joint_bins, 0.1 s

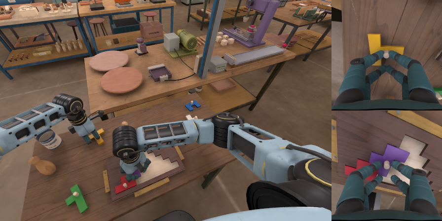R joints 52 18 -80 106 -126 97 -30, 350 2 32, 0 0 -100, 38 -93 0, 19, tips 18 -17 131, 19 17 131, -19 18 131, -19 -18 131. L joints 80 25 -101 65 -93 72 -119, 565 155 29, 0 0 -100, -94 -34 0, 6, tips 19 10 130, 19 -12 130, -19 -6 128, -19 4 128. Torso joints 575. Base. Camera 127 -28 605, 61 -24 -75, -37 -93 0

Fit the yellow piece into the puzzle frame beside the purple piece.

129 128 129 129 129 129 128 43 128 128 128 128 128 128 128 128 128 128 128 128 129 129 128 130 128 129 129 0 128 128 128 128 128 128 128 128 128 128 128 128 128 128 128 128
